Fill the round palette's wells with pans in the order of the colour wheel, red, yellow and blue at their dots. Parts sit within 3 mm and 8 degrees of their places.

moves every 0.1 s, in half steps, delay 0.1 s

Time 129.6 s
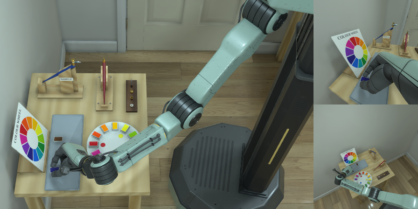C555 R432855430440579488481501598005t520539649i521573650m508553583r487549574e539814465

R525488509501472498500
R532494511501468498500
R540498513499466496500
R544500514499466496500
R544498514499466498500
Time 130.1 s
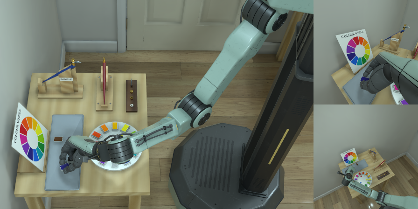C555 R442852432450581470452502587005t520539649i521573650m508553583r487549574e550830477

R542500514497464495500
R542500514497464495500
R542500514499464496500
R542500514499464496500t502505499
R542500512499464496500
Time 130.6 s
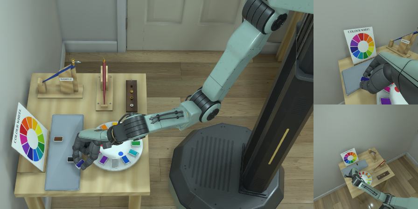C555 R453852435464582456427505569005t520539649i521573650m508553583r487549574e561841490

R542500512499464496500
R540500511499464496500
R540500513498464493500
R540502511498464493500
R542502512499464496500
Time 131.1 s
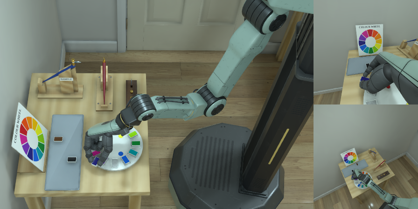C555 R466852438485583446409509540005t521539649i521573650m508553583r487549574e567846500

R540502511499464496500
R540506511500464494500
R533510509498464493500
R525514507497466495500
R517512505499474496500
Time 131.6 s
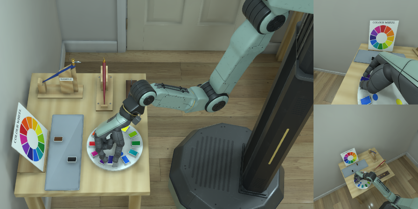C555 R479854441510582444401514503005t521539649i521573650m508553583r487549574e571848506

R512508503499482498500
hold
R502502501501498498500
R500500500
R500500500500500500500
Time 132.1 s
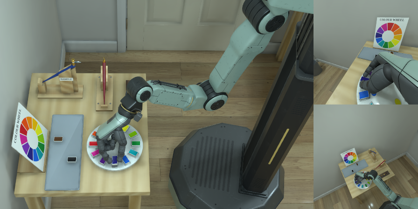C555 R481855441518582445402516492005t521539649i521573650m508553583r487549574e570848508

hold
hold
hold
R500508500
R499516502502498501500
R499516502
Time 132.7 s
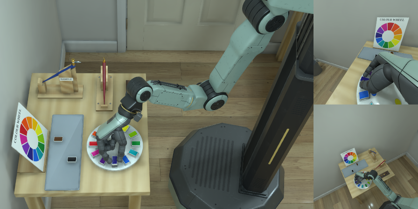C555 R481856441518582445402516492005t521539649i521573650m508553583r487549574e570848508

R500510500
R498504499
R498502499499500504500
R502500501498500514500
R506500500498498522500
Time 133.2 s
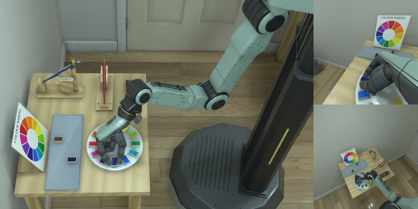C555 R481859441518582446402515491005t521539649i521573650m508553583r487549574e571849508

R506502500498498516500
R502502499496500507500
R500504500489500501500
R499506504484500500500
R501504504488500499500
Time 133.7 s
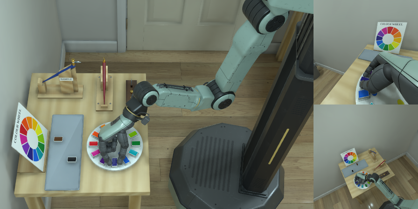C555 R481859441509581442401503490005t521539649i521573650m508553583r487549574e578851511

hold
hold
hold
R500500500498500499500t500502499i500498499
Rt500501500i500501500
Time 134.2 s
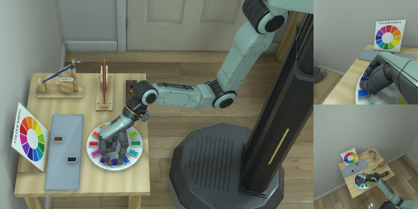C555 R481860441509578438401503489005t521539649i521573650m508553583r487549574e580851512

R499500502498500499500t500499500
hold
Rt500499500i500501500
R500496500t500499500
R500492500t500495500i499505500
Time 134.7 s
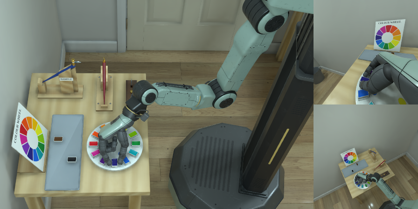C555 R481859441509577437401503489007t520537649i521574650m508553583r487549574e580851512

R500486500i499505500m500500503r500499503
R500480500m500499504r500499504
R499476502500502500500t500499500m500499504r500499504
R504478509502510501500t499500500m500500503r500500503
R509482521504518499500m500501502
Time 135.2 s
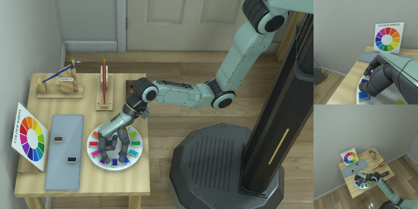C555 R481855442509577437401503490014t520533649i520579650m508552587r487548577e578851512

R517480538506526500500m500501502
R521472551508532500500r500500501
R526464565511536499500
R527458574511536499500
R528458578509534498500
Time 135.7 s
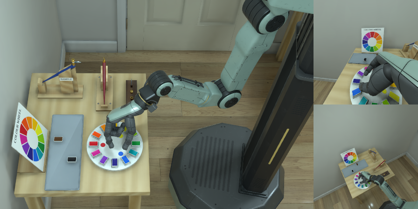C555 R485848454493581442401503517014t519533649i520580650m508553589r487548580e585852514

R529460576509534498500
R525464567511536499500
R521470553511534499500
R513478537509528498500
R508486523507518498500
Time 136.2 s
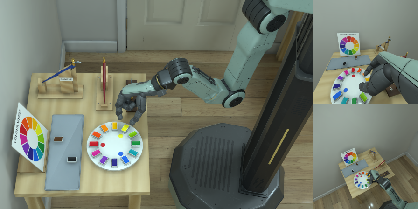C555 R492838473475585454412501548014t519533649i520580650m508553589r487548580e588852514

R503494511502510499500
hold
hold
hold
hold
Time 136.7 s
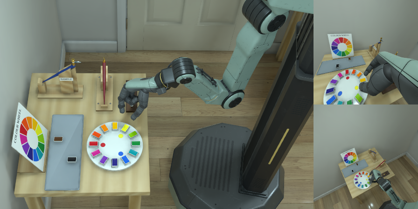C555 R492836477472586458417500556014t519533649i520580650m508553589r487548580e587852513

hold
hold
hold
hold
hold
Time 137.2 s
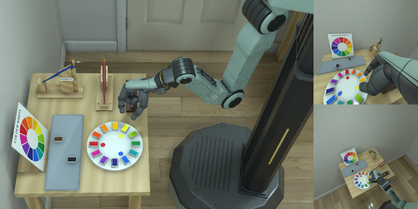C555 R492836477472586458417500556014t519533649i520580650m508553589r487548580e587852513

done
